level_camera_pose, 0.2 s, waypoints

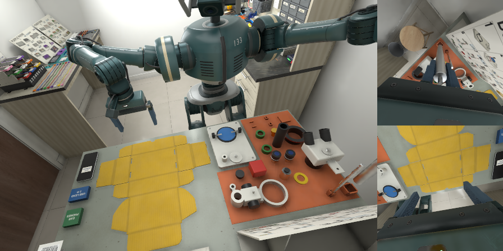R -238 421 423, 0 100 0, -99 0 -15, 110. L 454 403 249, 0 100 0, -74 0 -67, 24. Base. Camera 667, -10 73 68, 99 14 0
R440605356500600500401500485110 L613601312500600500426500433024 B500500500

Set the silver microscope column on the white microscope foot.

L608591315500600500432500426000
